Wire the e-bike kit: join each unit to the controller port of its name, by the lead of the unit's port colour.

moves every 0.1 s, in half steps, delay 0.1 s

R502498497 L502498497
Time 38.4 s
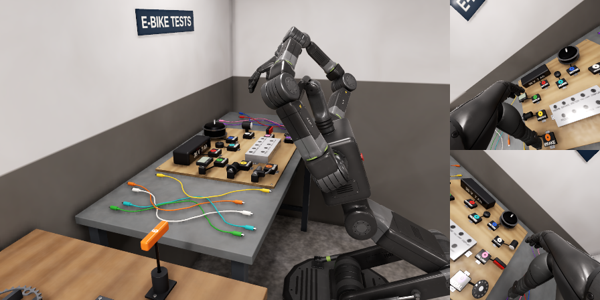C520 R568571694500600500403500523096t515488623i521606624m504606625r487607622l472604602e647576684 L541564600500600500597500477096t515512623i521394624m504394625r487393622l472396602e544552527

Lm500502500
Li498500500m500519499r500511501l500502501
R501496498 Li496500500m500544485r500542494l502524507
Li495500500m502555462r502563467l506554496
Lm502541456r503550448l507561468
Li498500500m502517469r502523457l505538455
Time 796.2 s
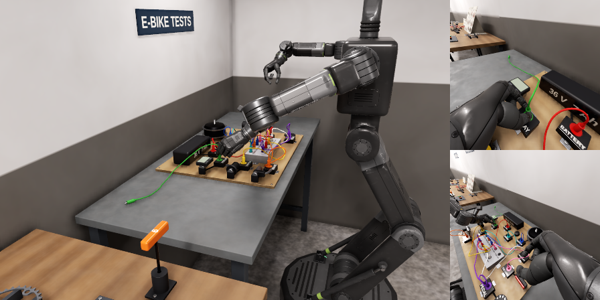C520 R561574706509582443401499484011t515529624i515565625m506543574r490540566l479539559e651536708 L493630597453577544570501572000t515463624i517441626m507455563r490457556l478458551e527569521

L501500498t503471487i503528486
Lt503470486i503530485
Lt504470486
L501504498
L501508498e506514502
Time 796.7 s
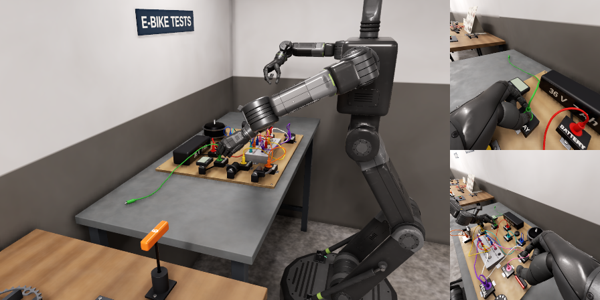C520 R561574705509582443401500484011t515529624i515565625m506543574r490540566l479539559e651536708 L493630597454577544570501572000t514463624i516442625m507455563r490457556l478458551e527569521

L503512499e510522499
L504516498e513526499
L504518498e511520502
hold
hold
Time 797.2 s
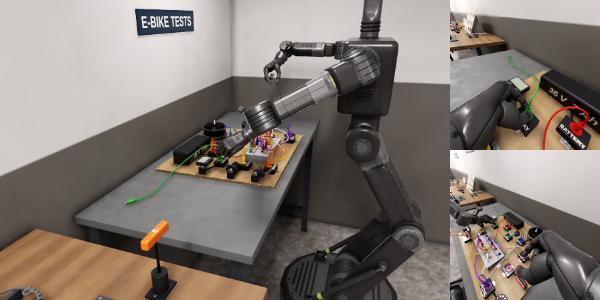C520 R561574705508582443401499484011t515529624i515565625m506543574r490540566l479539559e651536708 L493631597453576544569502572000t515462624i517442625m507455563r490457556l478458551e529572521

hold
L501516498
L501520498e509518501
L501520498e513526499
L502522497e516528498
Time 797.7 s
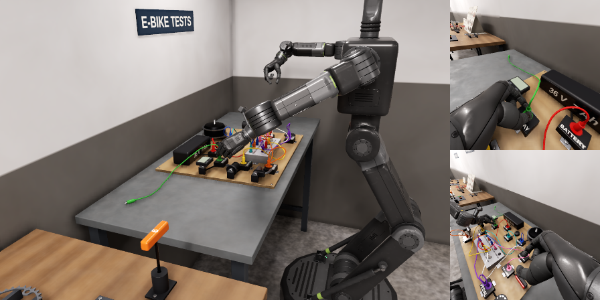C520 R561574705509582443401499484011t515529624i515565625m506543574r490540566l479539559e651536708 L493631597453576544570502572000t516462624i517442625m507455563r490457556l478458551e530574520

L502522497e513522499
Le512520500
hold
hold
hold
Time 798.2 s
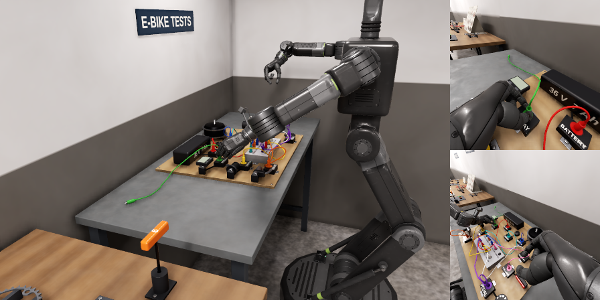C520 R561574705508582443401499484011t515529624i515565625m506543574r490540566l479539559e651536708 L493632597452576544570502572000t517462624i517442625m507455563r490457556l478458551e532577519

L499510497t505459476i508540475
L498504496498500496500t505456472i509543471e507510500
L497502498493500493500i509543470e509514504
L497502501489500488500
L496500502485500483500t504459474i510545469
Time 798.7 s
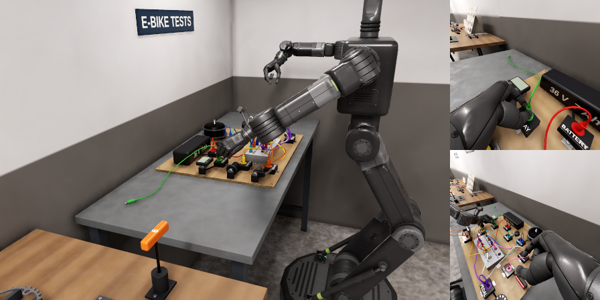C520 R561574705509582443401499484011t515529624i515565625m506543574r490540566l479539559e651536708 L492632597455580541570502572000t518459623i515439625m507455563r490457556l478458551e533578519

L496500502481500481500i511546468
L497500501481498481500
L497500501482498479500t504462475i511547468
L496500500481500481500
L497500498485500483500
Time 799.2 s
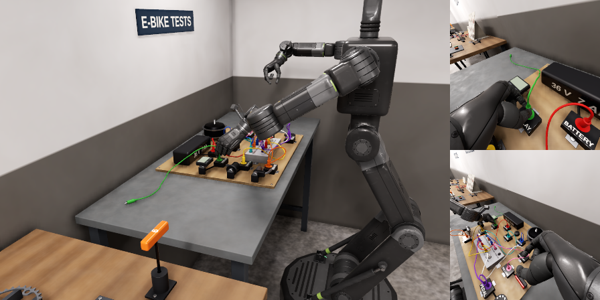C520 R561574706509582443401500484011t515529624i515565625m506543574r490540566l479539559e651536708 L492631597468591528570502572000t519457622i515439625m507455563r490457556l478458551e531576525

L499500497490500489500t502463476
hold
L499500497498500499500t502468477i509539473
Lt501470479
L503498499t494510505i499496502m499501511r500503510l501503509
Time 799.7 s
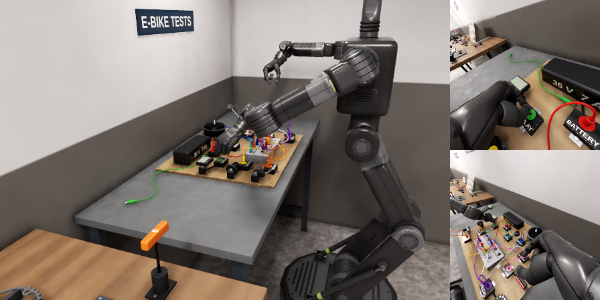C520 R561574705509582443401500484011t515529624i515565625m506543574r490540566l479539559e651536708 L492632597473593524570502572000t521449619i516444624m507455563r490457556l478458551e531575527

Lt494508505i500499502
Li500501501
Li500504500l500500502
Lt499509501i500498500
Lt499514500i499491500
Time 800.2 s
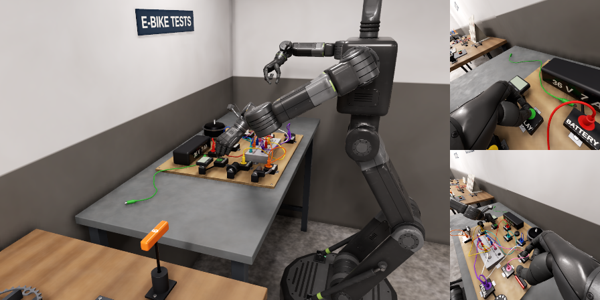C520 R561574706509582443401500484011t515529624i515565625m506543574r490540566l479539559e651536708 L492632597473593524570502572000t515459624i516444626m506456574r490460566l479461560e531575527

Li499491500
Lt500507500
hold
hold
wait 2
L502492497
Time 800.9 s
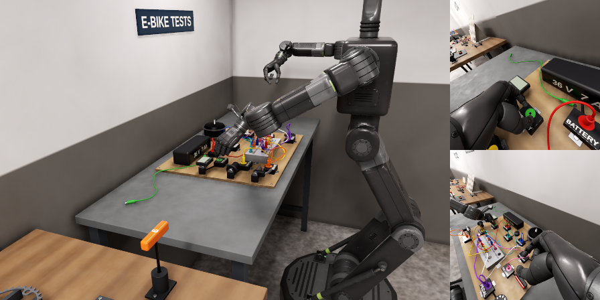C520 R561574706509582443401500484011t515529624i515565625m506543574r490540566l479539559e651536708 L492632597473593524570502572010t515471625i515436626m506456574r490460566l479461560e531575527

L507474493
L506450490
L502424489
L486412496e480460494
L462414507e477452509
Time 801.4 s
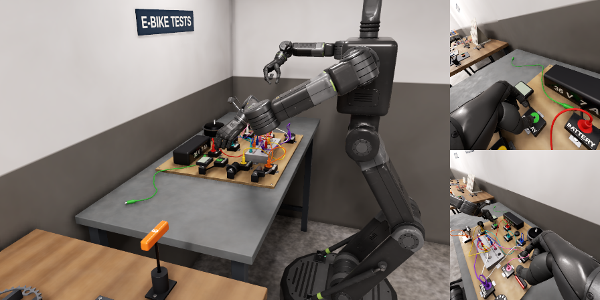C520 R561574705509582443401500484011t515528624i515565625m506543574r490540566l479539559e651536708 L492619596473593524570502572010t515471625i515436626m506456574r490460566l479461560e528570524

L440424516
L428432523
L428436523
L440448519
L456460512
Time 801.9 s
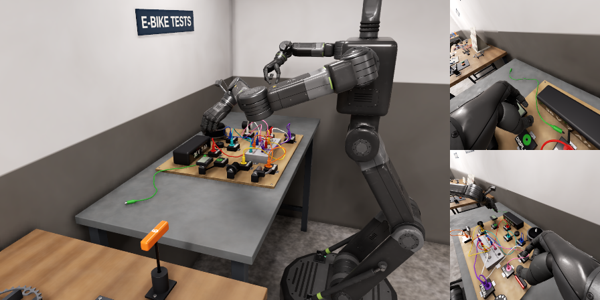C520 R561574706509582443401500484011t515528624i515565625m506543574r490540566l479539559e651536708 L475603602473593524570502572010t515471625i515436626m506456574r490460566l479461560e525560531

L478478505
hold
hold
hold
B504504500
B513514500
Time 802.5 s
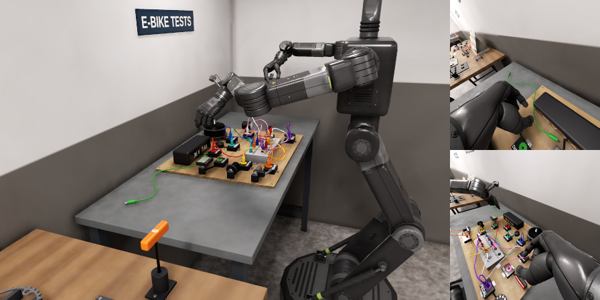C520 R561574706509582443401499484011t515529624i515565625m506543574r490540566l479539559e650536707 L473601602473593524570502572010t515471625i515436626m506456574r490460566l479461560e524559532

B525526500
B533535500
B536538500
B532534501
L505496503 B523525500
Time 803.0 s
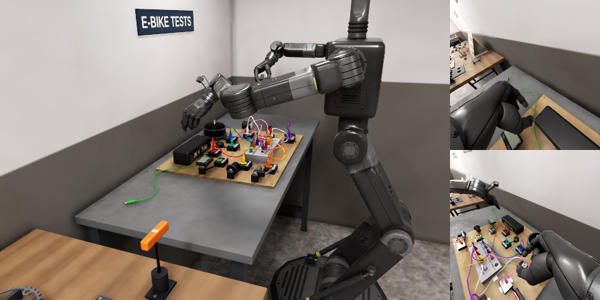C520 R538574694509582444401500484011t515529624i515565625m506543574r490540566l479539559e630536698 L451602591473593524569501572010t515471625i515436626m506456574r490460566l479461560e504559522

B511512500
hold
hold
hold
hold
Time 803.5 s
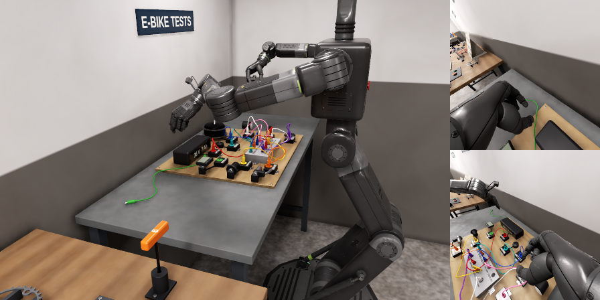C520 R538574695508582443401499484011t515529624i515565625m506543574r490540566l479539559e627536696 L451600591472593524570502572010t515471625i515436626m506456574r490460566l479461560e500559521

hold
hold
hold
hold
hold
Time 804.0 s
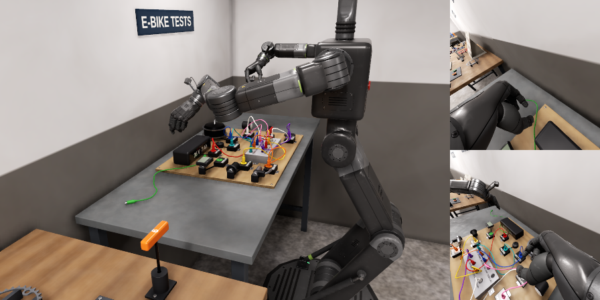C520 R536574694509582443401500484011t515529624i515565625m506543574r490540566l479539559e627536696 L449601590473593524570502572010t515471625i515436626m506456574r490460566l479461560e500559521

hold
L492500483496510495500
L483504468491522492500
L474504448486534489500
L471506438484542487500
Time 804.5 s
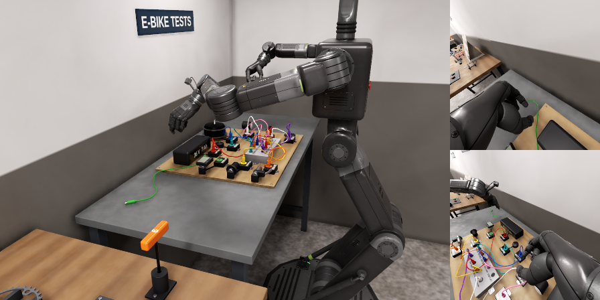C520 R536574694509582443401500484011t515529624i515565625m506543574r490540566l479539559e626536696 L447602587478595523576502565010t515471625i515436626m506456574r490460566l479461560e499558515

L466506431481548485500
L464508427476552485500
L462510423473556487500e498472437
L462510423470556490500
L463512424470556495500
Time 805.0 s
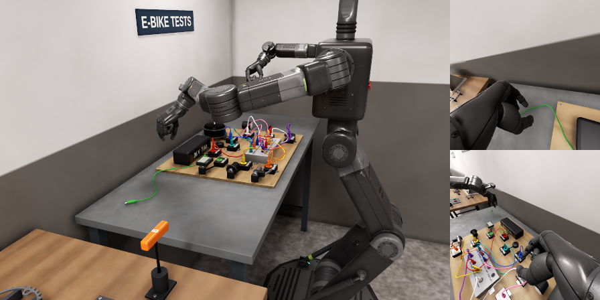C520 R537574694509582443401500484011t515529624i515565625m506543574r490540566l479539559e627536696 L439604570496600509596501528010t515471625i515436626m506456574r490460566l479461560e499553499

L467514426469556497500
L468518427469556499500
L467522429470558502500
L469528430471558505500
L472532432471556508500
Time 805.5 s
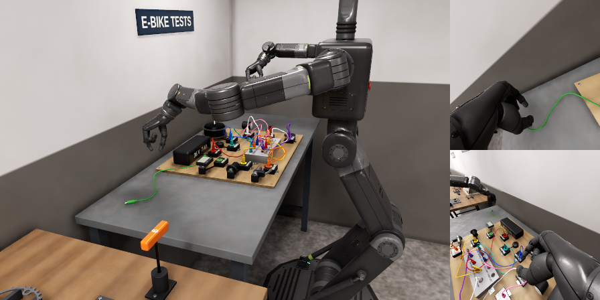C520 R537574694509582443401500484011t515529624i515565625m506543574r490540566l479539559e627536696 L431609552496599485598501481010t515471625i515436626m506456574r490460566l479461560e501551488

L474536433472556510500e512494460
L476538434472556513500e513496461
L477542435474556514500
L479546437476556518500
L479554437477558521500
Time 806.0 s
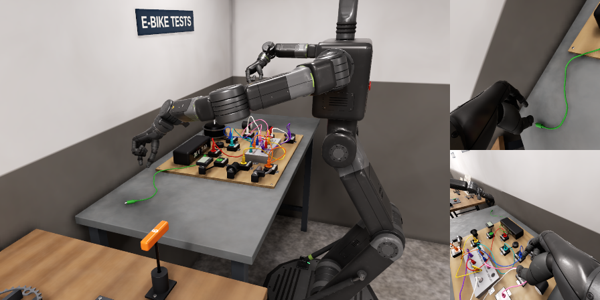C520 R537574694509582443401499484011t515529624i515565625m506543574r490540566l479539559e627536696 L424618536475592469579500438010t515471625i515436626m506456574r490460566l479461560e504551478

L481554440480556523500
L484554447483552522500
L487548454487546520500
L489538465492536516500
L493528474495524511500
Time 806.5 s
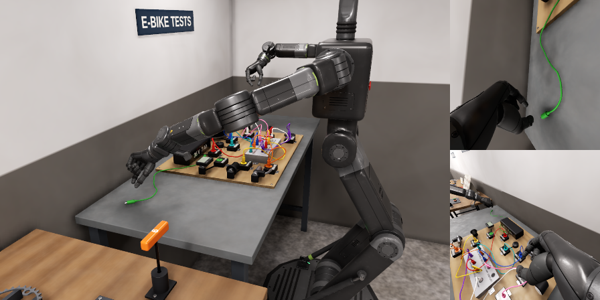C520 R536574694509582443401500484011t515529624i515565625m506543574r490540566l479539559e626536696 L418631524447580472546500411010t515471625i515436626m506456574r490460566l479461560e508554473

L496514488498512506500
L499504494
hold
L503496499500500500500
hold
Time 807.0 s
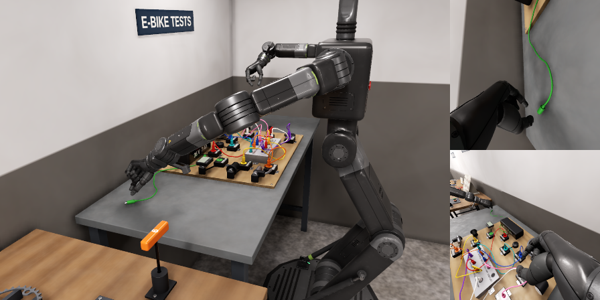C520 R536574694509582443401500484011t515529624i515565625m506543574r490540566l479539559e626536696 L417634522442578476538500408010t515471625i515436626m506456574r490460566l479461560e508554473

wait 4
L500498500
hold
hold
hold
L503514502497502512500
L505528503493502522500
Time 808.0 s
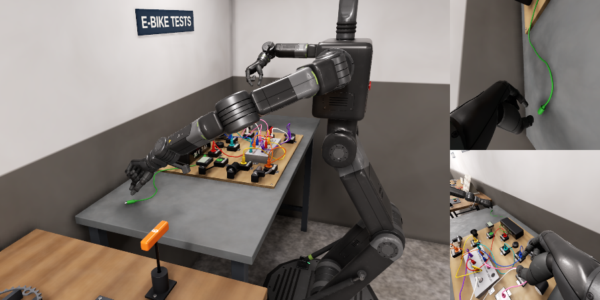C520 R536574694509582443401500484011t515529624i515565625m506543574r490540566l479539559e626536696 L417634522440576476538500408010t515471625i515436626m506456574r490460566l479461560e508556473

L508542498490500530500
L504540498489500536500
L505544496490500534500
L504536493493498522500
L502522494
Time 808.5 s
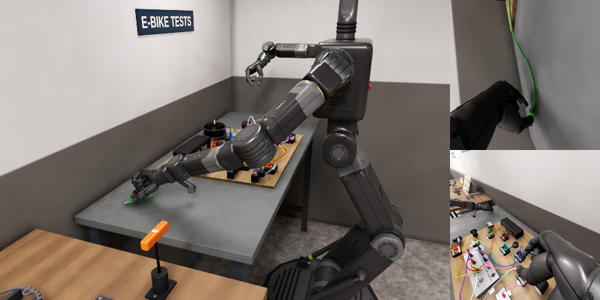C520 R537574694509582443401500484011t515529624i515565625m506543574r490540566l479539559e626536696 L417644522424558470538502407010t515471625i515436626m506456574r490460566l479461560e521582474

hold
hold
Lt501498500i500502500
Lt501494500i500505500
Li500506500
Lt501494500i501506500
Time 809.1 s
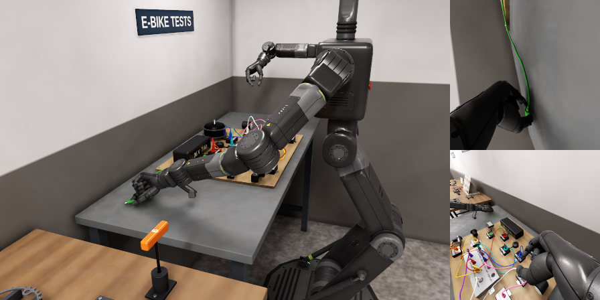C520 R537574694509582443401500484011t515529624i515565625m506543574r490540566l479539559e626536696 L417644522424557470538502408005t514467625i515439626m506456574r490460566l479461560e522583475

L501498498t501495500i501507500
Lt501497500
L501500498t502491497i502511496r500500499l500500499
Lt503481492i504520491m501500497r500500497l500500497
Lt503475489i505525488l501500497
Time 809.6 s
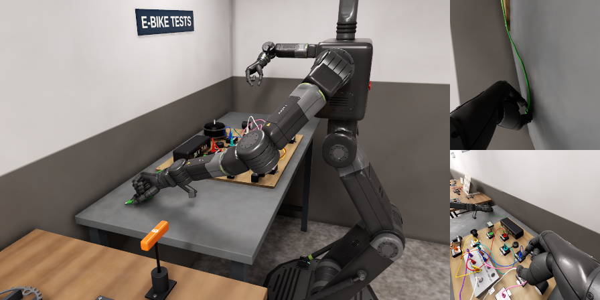C520 R537574694509582443401500484011t515529624i515565625m506543574r490540566l479539559e626536696 L417644522424557470538502408000t515465624i516442626m506456573r490460565l479461559e522583475

Lt503473488i505527486m500500497r500500497
Lt504472487i505530484m500500497r500500497l501499497
Lt504474489i506527487m500500497
Lt504472487i506529485m500500497r500500497l500500498
Lt504471487i506530485m500500497r500499497l500500498
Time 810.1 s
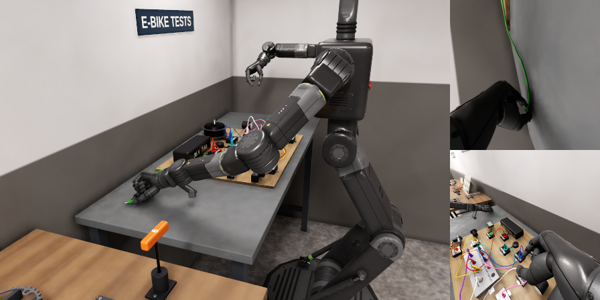C520 R537574694509582443401500484011t515529624i515565625m506543574r490540566l479539559e626536696 L417644522424557470538502408000t514464624i516442626m507456568r490460560l479460555e522583475

Lm500500497l500500498
Lm500500497r500499498l500499498
hold
Lm500500497r500499498l500499499
hold
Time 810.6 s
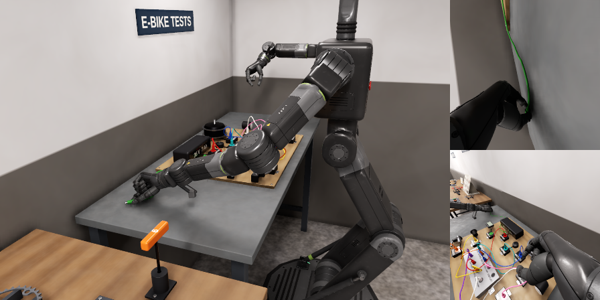C520 R537574694509582443401500484011t515529624i515565625m506543574r490540566l479539559e626536696 L417644522424557470538502408000t514464624i516442626m507456564r490459557l479459552e522583475

hold
L499478497499502497500t505472487m500499499r499499499l500499499
L499456497500500493500e474444474
L497422493503500492500t504476490i505526488e468418458
L503408488505498492500t503479492i504523490r500499500
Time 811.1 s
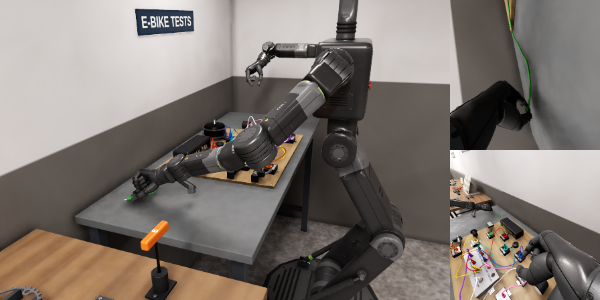C520 R536574694509582443401500484011t515529624i515565625m506543574r490540566l479539559e626536696 L417638522426560470538501408000t514464624i516442626m507455562r490458556l478458551e518575471

L507398478509496497500t503483494i503519492
L513398473512494503500t503485495i503517493
L513402468512492508500t502488496i502513495
L512400467513492509500
L512400470515492510500
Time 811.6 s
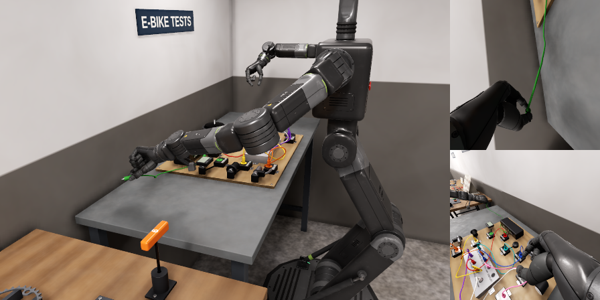C520 R537574694509582443401500484011t515529624i515565625m506543574r490540566l479539559e626536696 L419614516426561472543510410001t515464624i516442626m507455562r490457556l478458551e521562458

L514400471515492510500
L516400472514492511500
L517400473516492513500
L521402475517492514500
L522402476518494512500
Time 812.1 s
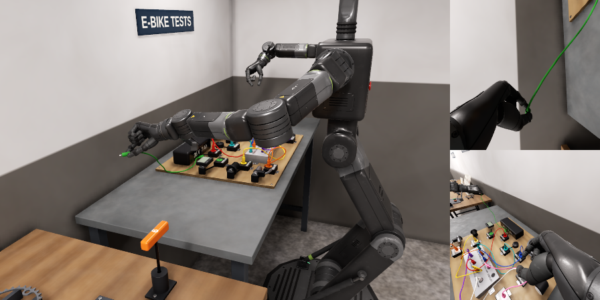C520 R536574694509582443401500484011t515529624i515565625m506543574r490540566l479539559e626536696 L423590509422557475547526415001t515464624i516442626m507455562r490457556l478458551e528554448

L521400478518494512500
L523400479520494513500
L525402480519494515500
L526402481519494515500
L524402485517494514500
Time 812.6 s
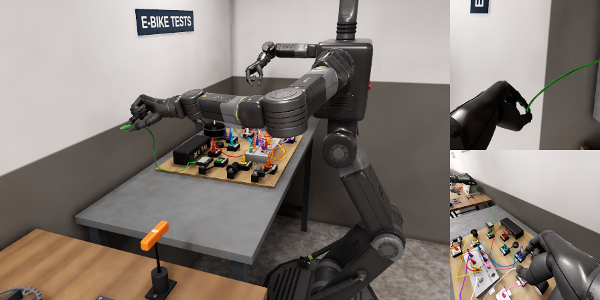C520 R537574694509582443401500484011t515529624i515565625m506543574r490540566l479539559e626536696 L429566505417552480547544423001t515464624i516442626m507455562r490457556l478458551e536545441

L521400490516494513500
L517400496514494511500
L514400504511496509500
L511406509508498505500
L508414510505498503500
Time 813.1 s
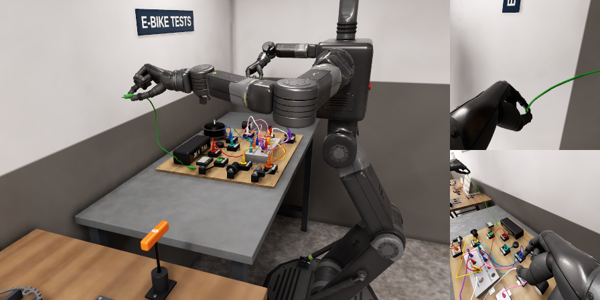C520 R537574694509582443401500484011t515529624i515565625m506543574r490540566l479539559e626536696 L433540505414547482545556431001t515464624i516442626m507455562r490457556l478458551e538540439

L508424510e487492506
L506432509
L506440506
L504450505
L502468504
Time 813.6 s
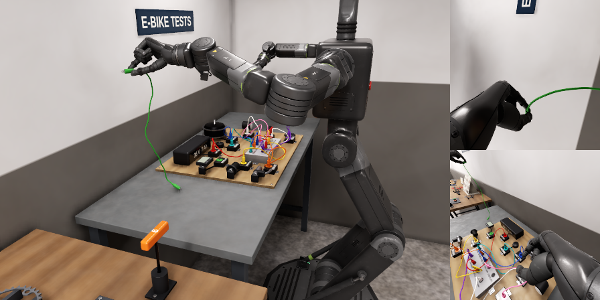C520 R537574694509582443401500484011t515529624i515565625m506543574r490540566l479539559e626536696 L434527507414547482546557431001t515464624i516442626m507455562r490457556l478458551e535539441

hold
hold
hold
hold
hold
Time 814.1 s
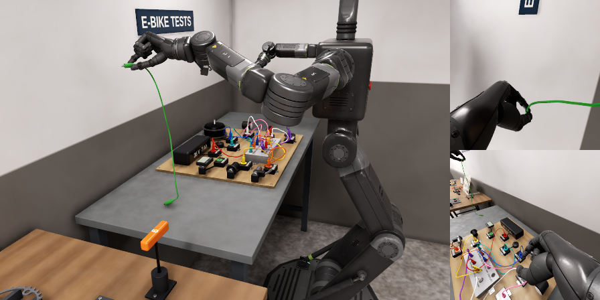C520 R537574694509582443401500484011t515529624i515565625m506543574r490540566l479539559e626536696 L434525507414547482545557431001t515465624i516442626m507455562r490457556l478458551e534539441

hold
hold
hold
hold
hold
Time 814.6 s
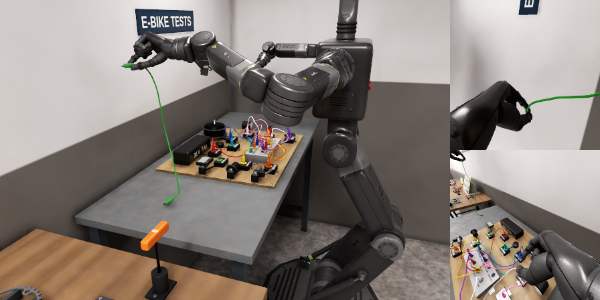C520 R537574694509582443401500484011t515529624i515565625m506543574r490540566l479539559e626536696 L434525507414547482545557431001t515465624i516442626m507455562r490457556l478458551e534539441

hold
hold
hold
hold
hold
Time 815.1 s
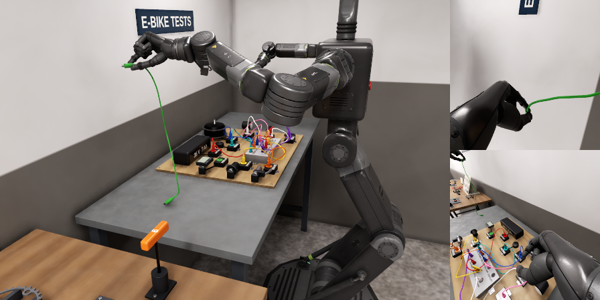C520 R537574694509582443401500484011t515529624i515565625m506543574r490540566l479539559e626536696 L434525507414547482545557431001t515465624i516442626m507455562r490457556l478458551e534539441

hold
hold
L512504508502504497500
L523510520502510489500
L537518535504518483500
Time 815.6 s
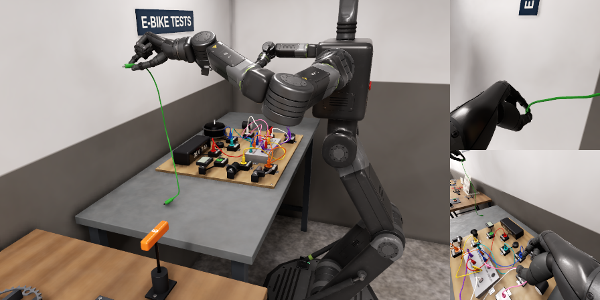C520 R536574694509582443401500484011t515529624i515565625m506543574r490540566l479539559e626536696 L436526509414549484545556431001t515465624i516442626m507455562r490457556l478458551e535539441

L546524546504522479500
L557532556506526473500
L561536563503528469500
L562538566504530467500t502486495i503514495
L561540568503530466500t502483494i503517493
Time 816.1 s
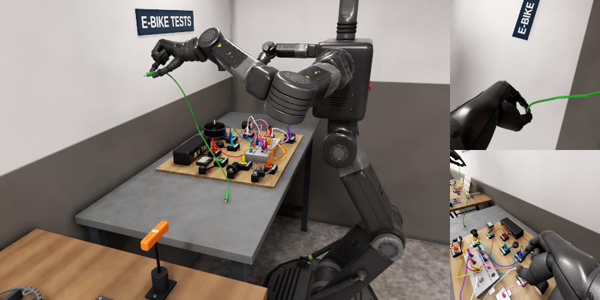C520 R537574694509582443401500484011t515529624i515565625m506543574r490540566l479539559e626536696 L449535523426567503541549423001t515465624i516442626m507455562r490457556l478458551e535538441

L559540564504530464500t503480493i504520492
L556544565504528464500t503478491i504522490
L555546566504528464500t503476490i502525488
L553550565501528465500t505478491i500523489
L552550564499528464500t506486495i503515494
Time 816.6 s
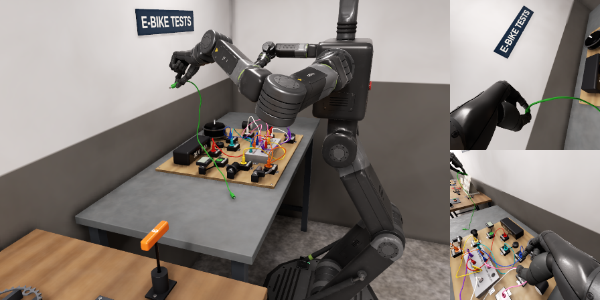C520 R537574694509582443401500484011t515529624i515565625m506543574r490540566l479539559e626536696 L464547540451585520535540415000t513464624i517443625m507455562r490457556l478458551e529541445

L549552565501526462500t505488496i501512495e462518533
L544554564501524462500e459520538
L543558566501524462500e457524544
L540562566498524463500i502513496e454534553
L538560567498524463500e455532555
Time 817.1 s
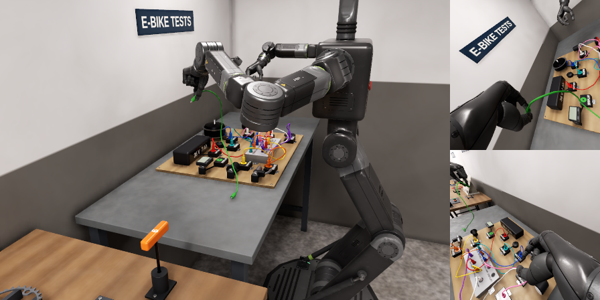C520 R537574694509582443401500484011t515529624i515565625m506543574r490540566l479539559e626536696 L476561556485595526527529408001t516465624i516442625m507455562r490457556l478458551e519547455

L530566567496522462500
L528570568496522462500
L525570568496522462500
L525576568494520461500
L521578571493520462500
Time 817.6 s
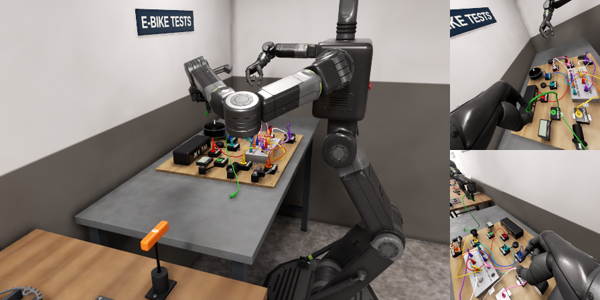C520 R536574694509582443401500484011t515529624i515565625m506543574r490540566l479539559e626536696 L485580575524595521516517403001t516464624i516442626m507455562r490457556l478458551e509557471

L518578571492518464500t501486496i503515495
L511578571491516470500t501484494i503518493
L505580570490516475500t501481493i503520492
L496580569490516479500t502478491i504522490
L493582567489514484500t503475489i505525488
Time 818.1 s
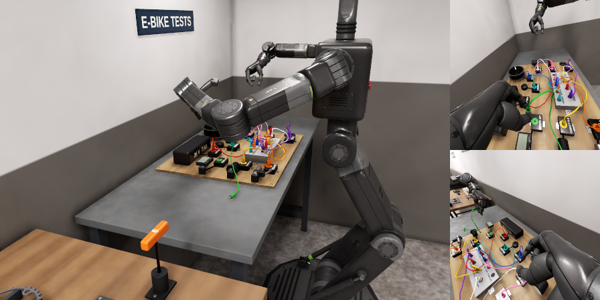C520 R536574694509582443401500484011t515529624i515565625m506543574r490540566l479539559e626536696 L487600592548587508504507400000t515464624i516443626m507455562r490457556l478458551e503566496

L490586560489510488500t503473488i505527486
L492590550491508492500i505527487e503516595
L497588531493506496500
L502580516
L502562504499502502500
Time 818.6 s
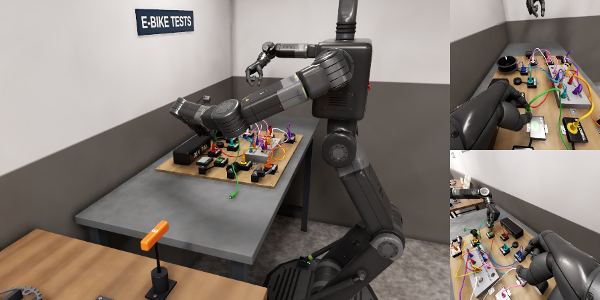C520 R536574694509582443401500484011t515529624i515565625m506543574r490540566l479539559e627536696 L486618601554584500499500400000t514464624i517443626m507455562r490457556l478458551e505571516

L502542501t504477490i504524489
L500518500t503485495i502516494
Lt503488496i502513495
hold
hold
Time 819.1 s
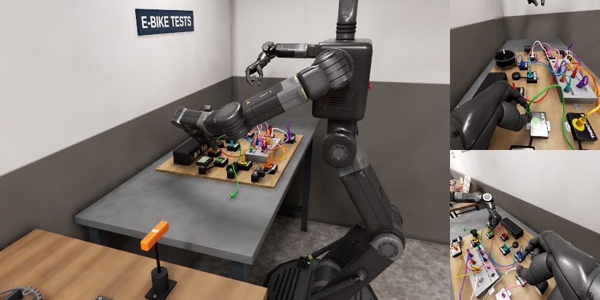C520 R536574694509582443401500484011t515529624i515565625m506543574r490540566l479539559e627536696 L486624602553585499498500400001t515465624i516442626m507455562r490457556l478458551e506573519

hold
hold
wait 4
L506502490500500496500
L514508483502500489500
L517512478505500484500
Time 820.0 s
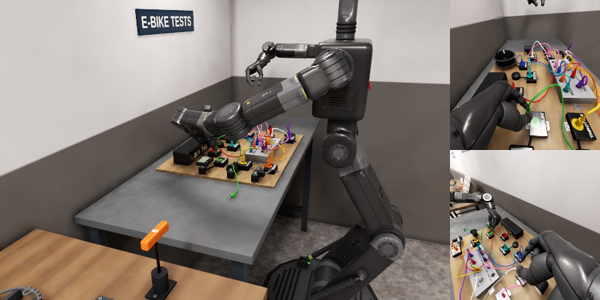C520 R536574694509582443401500484011t515529624i515565625m506543574r490540566l479539559e627536696 L487625601556583500498501400001t515465624i516442626m507455562r490457556l478458551e506574518

L516512479507500485500
L511514483504500491500
L505514492
L502512497
L503510499
